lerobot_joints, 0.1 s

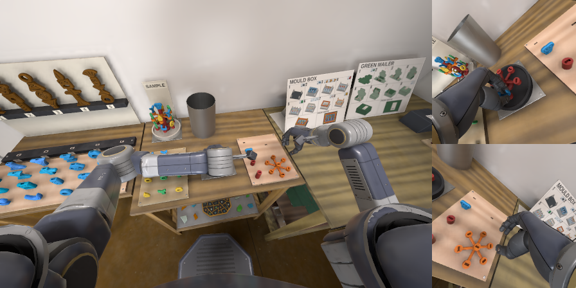R joints 82 51 -70 112 52 -82 6, 451 -328 113, 0 0 -100, 99 13 0, 33, tips 14 23 125, 24 70 126, 7 71 125, -10 40 66, -22 39 60. L joints 8 63 -88 104 26 -102 93, 419 -30 65, 0 0 -100, -99 -11 0, 2, tips 14 -37 124, 21 -55 125, 6 -55 124, -10 -43 56, -22 -42 51. Torso joints 639. Base. Head -3 52. Camera 107 -5 594, 62 -3 -78, -5 -100 0
{"right_j1.pos": 81.5, "right_j2.pos": 50.8, "right_j3.pos": -70.0, "right_j4.pos": 112.3, "right_j5.pos": 52.2, "right_j6.pos": -82.1, "right_j7.pos": 6.2, "right_grip.pos": 34, "right_thumb_x.pos": 14.4, "right_thumb_y.pos": 23.1, "right_thumb_z.pos": 124.8, "right_index_x.pos": 23.8, "right_index_y.pos": 70.5, "right_index_z.pos": 125.7, "right_middle_x.pos": 6.5, "right_middle_y.pos": 70.9, "right_middle_z.pos": 125.4, "right_ring_x.pos": -9.6, "right_ring_y.pos": 40.2, "right_ring_z.pos": 66.2, "right_little_x.pos": -21.7, "right_little_y.pos": 38.6, "right_little_z.pos": 59.6, "left_j1.pos": 8.3, "left_j2.pos": 62.7, "left_j3.pos": -88.4, "left_j4.pos": 104.4, "left_j5.pos": 26.2, "left_j6.pos": -102.1, "left_j7.pos": 93.2, "left_grip.pos": 3, "left_thumb_x.pos": 14.5, "left_thumb_y.pos": -37.4, "left_thumb_z.pos": 123.9, "left_index_x.pos": 20.8, "left_index_y.pos": -55.1, "left_index_z.pos": 125.1, "left_middle_x.pos": 5.9, "left_middle_y.pos": -54.7, "left_middle_z.pos": 124.4, "left_ring_x.pos": -9.9, "left_ring_y.pos": -42.8, "left_ring_z.pos": 56.1, "left_little_x.pos": -21.5, "left_little_y.pos": -41.6, "left_little_z.pos": 50.6, "t1.pos": 639.4, "forward.pos": 0.0, "left.pos": 0.0, "turn_left.pos": 0.0, "pan.pos": -3.0, "tilt.pos": 51.6}

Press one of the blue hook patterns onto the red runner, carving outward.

{"right_j1.pos": 81.6, "right_j2.pos": 50.9, "right_j3.pos": -69.8, "right_j4.pos": 112.5, "right_j5.pos": 52.4, "right_j6.pos": -82.3, "right_j7.pos": 6.3, "right_grip.pos": 34, "right_thumb_x.pos": 14.6, "right_thumb_y.pos": 22.9, "right_thumb_z.pos": 124.8, "right_index_x.pos": 23.8, "right_index_y.pos": 70.6, "right_index_z.pos": 125.7, "right_middle_x.pos": 6.5, "right_middle_y.pos": 70.8, "right_middle_z.pos": 125.4, "right_ring_x.pos": -9.6, "right_ring_y.pos": 40.1, "right_ring_z.pos": 65.9, "right_little_x.pos": -21.5, "right_little_y.pos": 38.6, "right_little_z.pos": 59.6, "left_j1.pos": 8.1, "left_j2.pos": 62.8, "left_j3.pos": -87.9, "left_j4.pos": 104.7, "left_j5.pos": 26.7, "left_j6.pos": -102.9, "left_j7.pos": 93.1, "left_grip.pos": 4, "left_thumb_x.pos": 14.5, "left_thumb_y.pos": -35.4, "left_thumb_z.pos": 123.9, "left_index_x.pos": 20.5, "left_index_y.pos": -55.6, "left_index_z.pos": 124.9, "left_middle_x.pos": 5.9, "left_middle_y.pos": -55.7, "left_middle_z.pos": 124.4, "left_ring_x.pos": -10.1, "left_ring_y.pos": -42.6, "left_ring_z.pos": 56.0, "left_little_x.pos": -21.1, "left_little_y.pos": -40.7, "left_little_z.pos": 51.3, "t1.pos": 639.0, "forward.pos": -0.1, "left.pos": 0.1, "turn_left.pos": 0.0, "pan.pos": -3.0, "tilt.pos": 51.6}
